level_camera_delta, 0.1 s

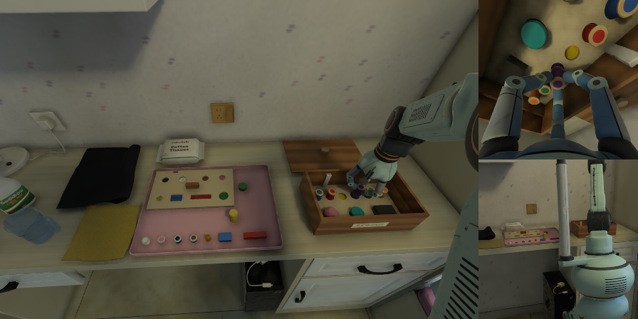R 381 554 420, -1 100 6, -22 -6 97, 21, tips 0 -19 146, 15 8 146, -16 9 146. Base. Head -3 46. Camera 617, 0 72 70, 100 0 0

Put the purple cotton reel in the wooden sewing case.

R499502500500500500485t500508496i489495494m512494494 B500500500
